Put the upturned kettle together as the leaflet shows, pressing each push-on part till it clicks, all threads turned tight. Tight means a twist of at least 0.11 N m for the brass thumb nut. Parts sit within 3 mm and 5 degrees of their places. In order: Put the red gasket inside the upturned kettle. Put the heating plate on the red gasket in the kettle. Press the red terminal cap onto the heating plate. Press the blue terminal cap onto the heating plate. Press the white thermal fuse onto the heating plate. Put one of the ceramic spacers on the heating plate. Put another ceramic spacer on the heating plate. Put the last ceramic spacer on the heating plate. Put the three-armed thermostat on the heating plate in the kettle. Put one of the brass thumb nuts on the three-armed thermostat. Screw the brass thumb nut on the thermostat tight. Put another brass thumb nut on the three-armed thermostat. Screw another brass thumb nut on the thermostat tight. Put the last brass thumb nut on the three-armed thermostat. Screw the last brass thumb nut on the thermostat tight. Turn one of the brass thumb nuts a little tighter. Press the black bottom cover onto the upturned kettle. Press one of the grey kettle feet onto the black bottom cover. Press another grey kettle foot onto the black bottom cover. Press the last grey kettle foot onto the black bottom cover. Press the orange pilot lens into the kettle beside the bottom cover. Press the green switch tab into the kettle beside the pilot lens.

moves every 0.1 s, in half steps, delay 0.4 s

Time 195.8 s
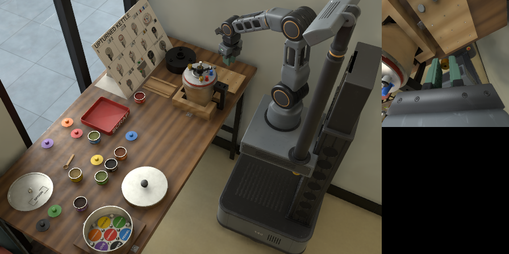C551 R541816599500600501575500566017e594725545

R472452479500428500500
R475458477500426500500
R473460477500426500500
R471462476500426500500
R469466474500426500500
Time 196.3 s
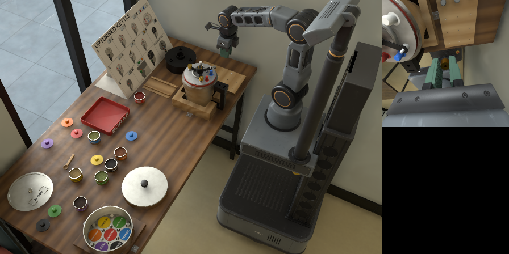C551 R536802594500600500540500592017e597725541

R466472471498428500500
R464484471498428500500
R467512474500428500500
R472538479500430500500
R482550488500442500500
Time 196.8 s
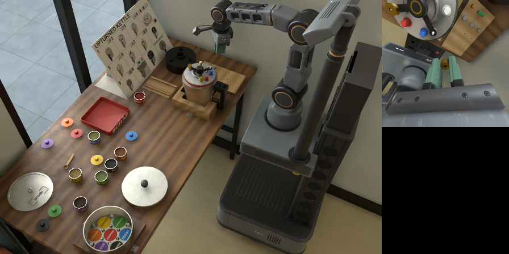C551 R528792587500600500470500595017e598725541

R493550494500458502500
R500542498500476502500
R500530500
R500516500
hold
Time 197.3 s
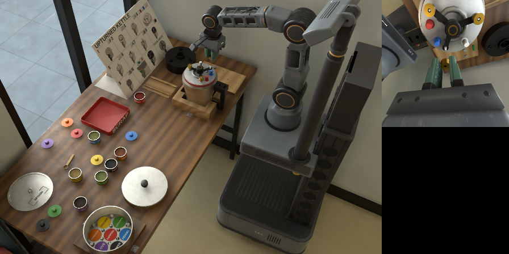C551 R520796581501600500419501558017e593725543

R500500500
hold
hold
hold
R500502500
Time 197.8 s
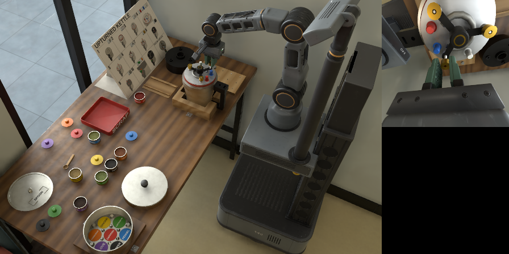C551 R520803581500600500413500549017e592725543

R500506500498502500500
R500508500
R500508500500500500500
R500508500
R500510500
hold
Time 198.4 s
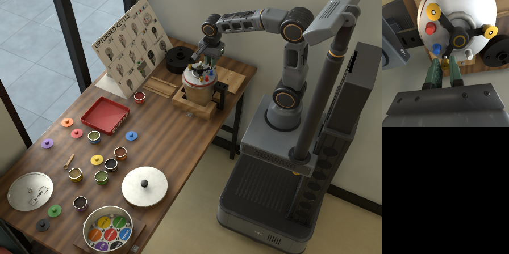C551 R520804581500600499413501550017e591725544

R500502500
hold
hold
R500504500
R500510500502506499500
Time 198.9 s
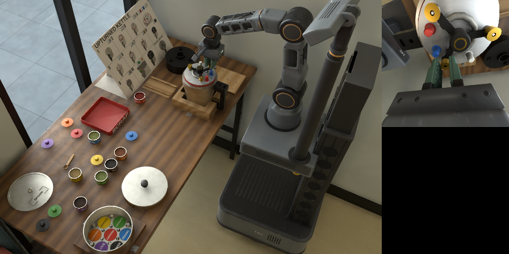C551 R520806581500600499413500550017e590725544

R500508502502544499500
R500502500500584500500
R500502500500604500500
R500502500500608500500
R500502500500606500500
R500502500500606500500
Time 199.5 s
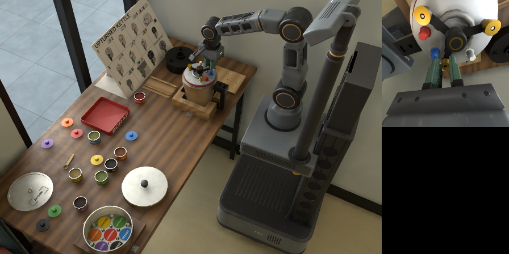C551 R520807581500600500427500568017e590725544

R500502500500608500500
R500502500500608500500
R500502500500608500500
R500502500500608500500
R500502500500606500500
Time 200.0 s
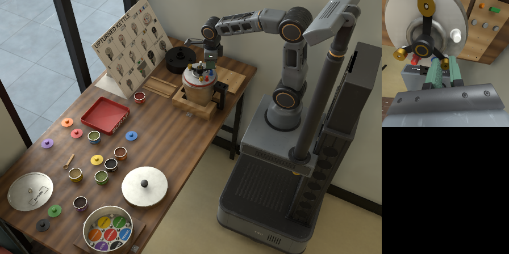C551 R520808581500600500518500598017e590725544

R500502500500606500500
R500502500500608500500
R500502500500608500500
R500502500500606500500
R500502500500606500500
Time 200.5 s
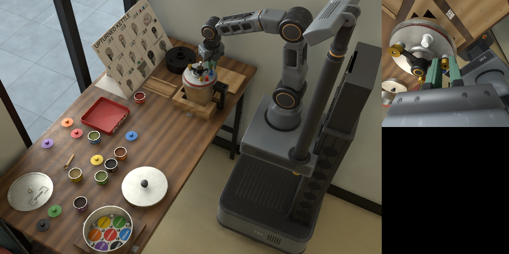C551 R520808581500600500593500537017e590725544

R500502500500608500500
R500502500500608500500
R500502500500606500500
R500502500500606500500
R500502500500608500500
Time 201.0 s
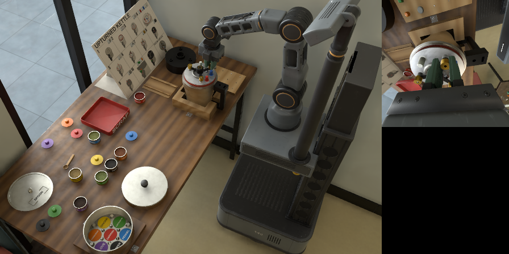C551 R520808581500600500580500440017e590725544

R500502500500600500510
R500502500500562500506
R500502500500522500500
hold
R500500500500492500500
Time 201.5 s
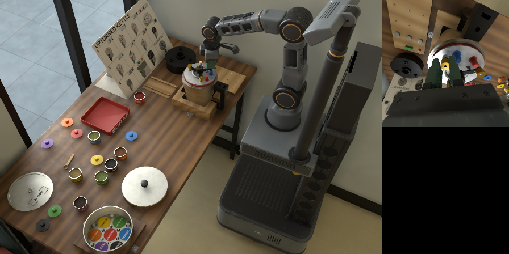C551 R520808581500600500493500400017e590725544

R498500500500454500500
R498500500500412500500
R500500500500394500500
R502500500500392500500
R500498500500392500500
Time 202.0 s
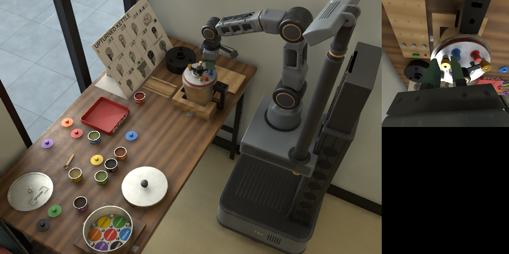C551 R520808581500600500481500402023e590725544

R500498500500390500500
R500500500500390500500
R500500500500390500500
R500500500500390500500
R500500500500390500500
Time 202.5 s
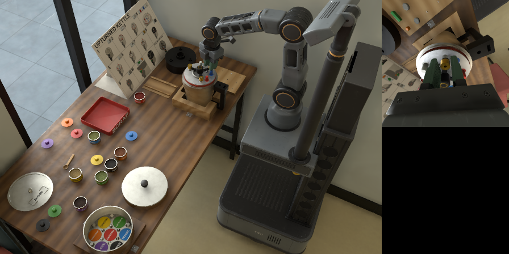C551 R520808581500600500572500431023e590725544

R500500502500390500500
R500500502500392498500
R500500500500392498500
R500500500500390500500
R500500500500390500500
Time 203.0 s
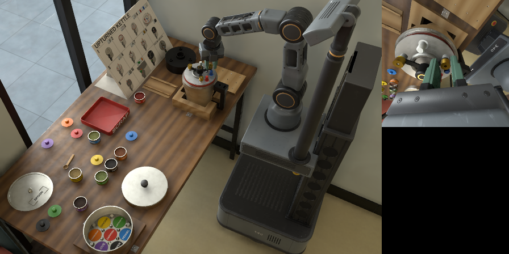C551 R520808581500600500596500529023e590725544

R500500500500390500500
R500500500500390500500
R500500500500392500500
R500500500500392500500
R500500500500390500500
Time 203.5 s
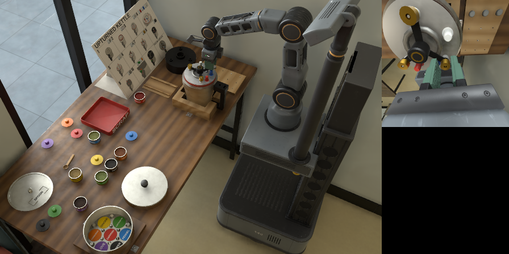C551 R520808581500600500524500597023e590725544

R500500500500390500500
R500500500500390500500
R500500500500390500500
R500500500500390500500
R500500500500392500500
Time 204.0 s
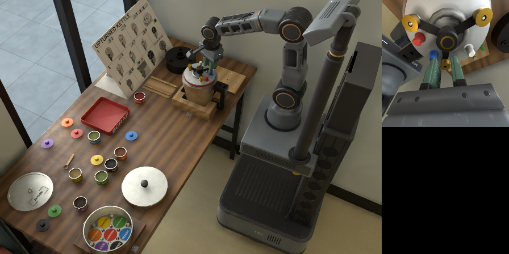C551 R520808581500600500428500570023e590725544

R500500500500392500500
R500500500500390500500
R500500500500398500500
R500500500500436500500
hold
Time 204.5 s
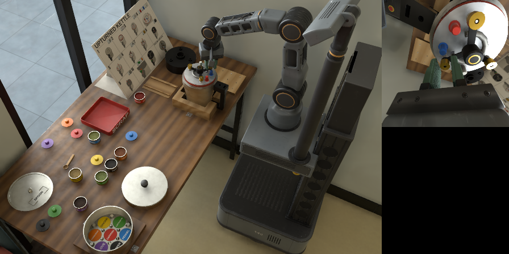C551 R520808581500600500404500474023e590725544

hold
R500500500500500500477
hold
hold
hold
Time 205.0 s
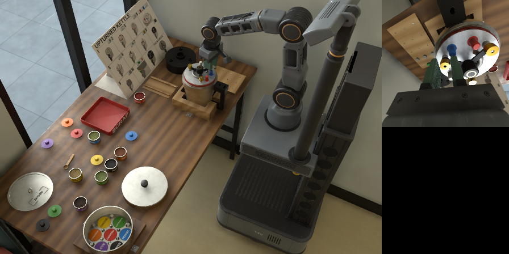C551 R520808581500600500435500424023e590725544

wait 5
R500500500
hold
hold
R500500500500546500500
R500500500500594500500
R500500500500608500500
R500500500500608500500
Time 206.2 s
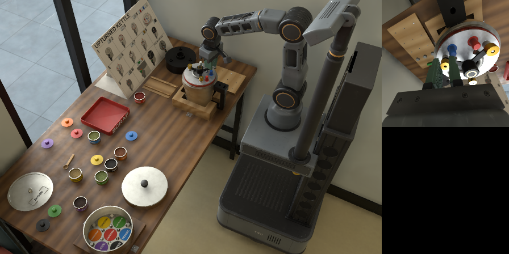C551 R520808581500600500435500424016e590725544

R500500500500610500500
R500500500500610500500
R500500500500610500500
R500500500500610500500
R500500500500610500500
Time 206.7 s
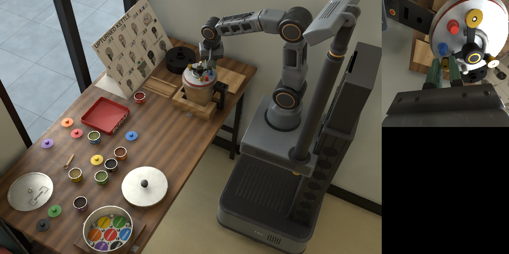C551 R520808581500600500400500499016e590725544

R500500500500610500500
R500500500500610500500
R500500500500610500500
R500500500500608500500
R500500500500608500500
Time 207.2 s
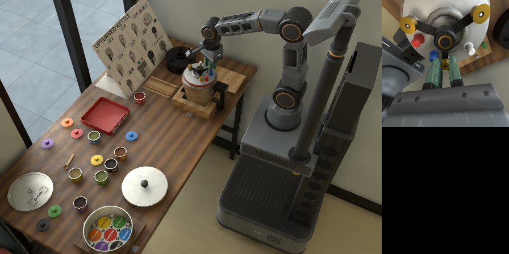C551 R520808581500600500449500586016e590725544

R500500500500610500500
R500500500500610500500
R500500500500610500500
R500500500500610500500
R500500500500608500500
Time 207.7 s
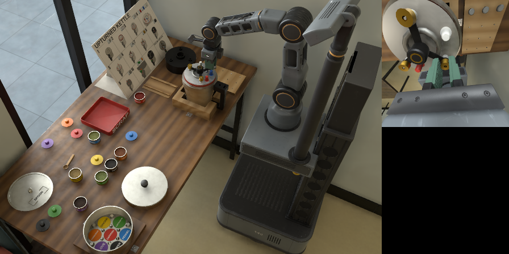C551 R520808581500600500549500587016e590725544

R500500500500608500500
R500500500500610500500
R500500500500610500500
R500500500500610500500
R500500500500610500500
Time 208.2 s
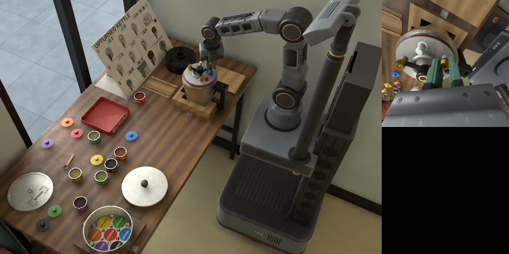C551 R520808581500600500600500502016e590725544

R500500500500610500500
R500500500500610500500
R500500500500610500500
R500500500500602500510
R500500500500562500507
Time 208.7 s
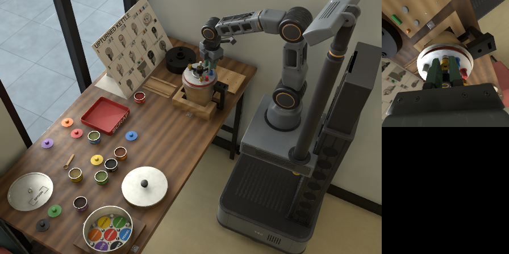C551 R520808581500600500552500415016e590725544

R500500500500522500500
hold
hold
hold
R500500500500492500500
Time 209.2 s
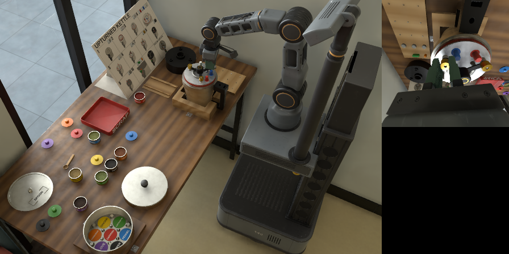C551 R520808581500600500475500403017e590725544

R500500500500454500500
R500500500500412500500
R500500500500394500500
R500500500500390500500
R500500500500390500500
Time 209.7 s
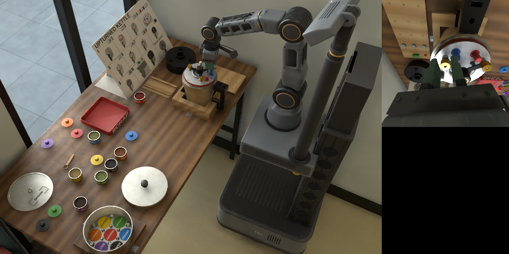C551 R520808581500600500481500402023e590725544

R500500500500390500500
R500500500500390500500
R500498500500390500500
R500498500500390500500
R500500500500392500500
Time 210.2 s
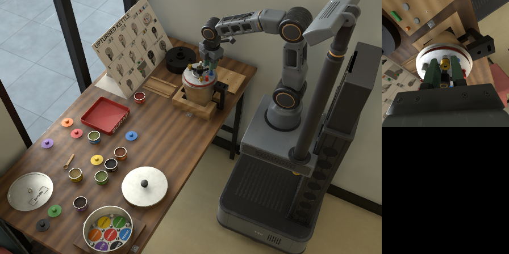C551 R520808581500600500573500431023e590725544

R500500500500392500500
R500500500500390498500
R500500500500390498500
R500500500500390500500
R500500502500392500500
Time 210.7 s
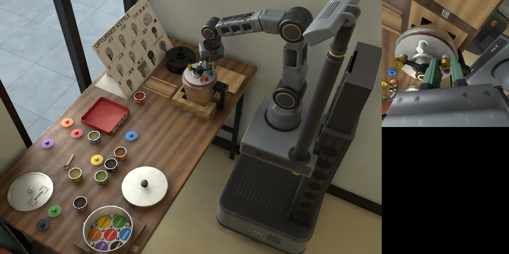C551 R520808581500600500596500528023e590725544

R501500502500390500500
R500500500500390500500
R500500498500390500500
R500500500500390500500
R500500500500390500500
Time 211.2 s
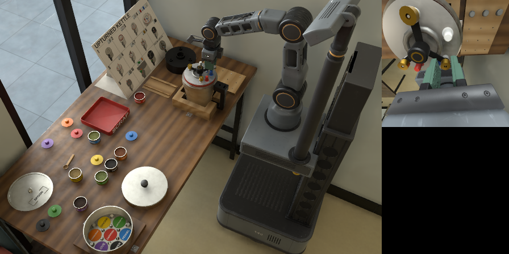C551 R520808581500600500524500597023e590725544

R500500500500392500500
R500500500500392498500
R500500500500390500500
R500500500500390500500
R500498500500390500500
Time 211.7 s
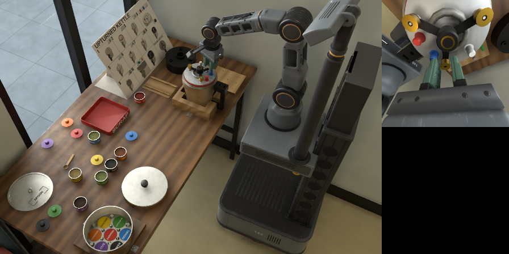C551 R520808581500600500428500570023e590725544

R500500500500390500500
R500500500500390500500
R500500500500398500500
R500500500500438500500
R500500500500480500500
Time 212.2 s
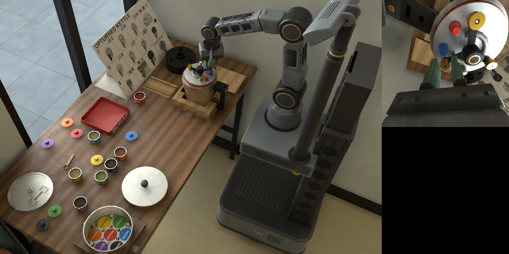C551 R520808581500600500404500473023e590725544

hold
R500500502500500500476
hold
R500500500
hold
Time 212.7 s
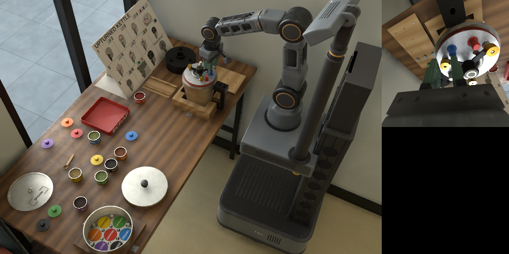C551 R520808581500600500435500424023e590725544

hold
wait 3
R500500500500546500500
R500500500500592500500
R500500500500608500500
R500500500500610500500
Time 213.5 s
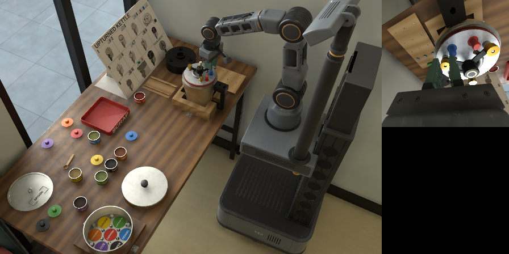C551 R520808581500600500435500424018e590725544

R500500500500610500500
R500500500500610500500
R500500500500610500500
R500500500502610500500
R500500500502610500500
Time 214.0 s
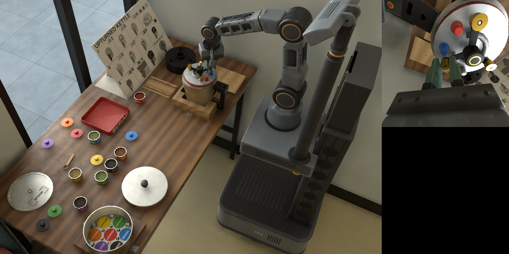C551 R520808581500600500401500489018e590725544

R500500500500610500500
R500500500500608500500
R500500500500608500500
R500500500500610500500
R498500500500610500500
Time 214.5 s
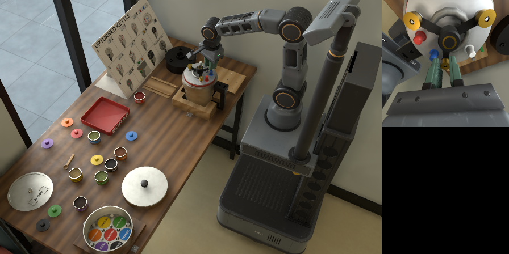C551 R520808581501600500441500581018e590725544

R500500500500610500500
R500500500500610500500
R500500500500610500500
R500500500502610500500
R500500500502610500500
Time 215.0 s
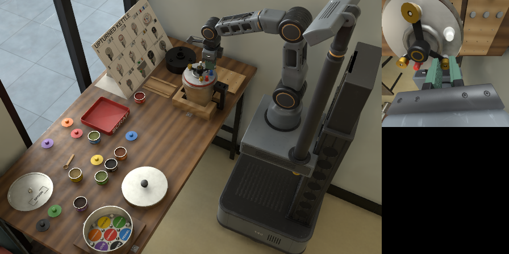C551 R520808581501600500539500592017e590725544

R500500500500610500500
R500500500500610500500
R500500500500608500500
R500500500500608500500
R500500500500610500500
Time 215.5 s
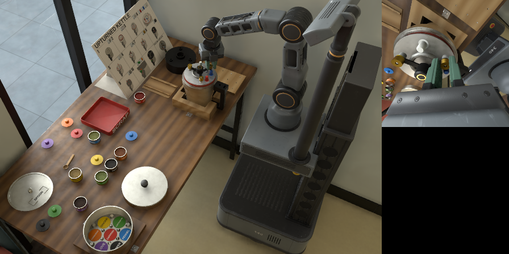C551 R520808581500600500599500512017e590725544

R500500500500610500500
R500500500500610500500
R500500500500610500500
R500500500500602500510
R500500500500562500506
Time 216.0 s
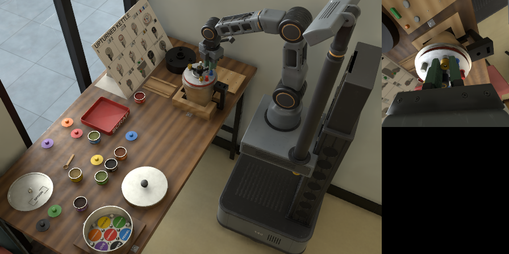C551 R520808581500600500561500420017e590725544

R500500500500522500500
hold
R500500500500492500500
R500500500500452500500
R500500500500412500500
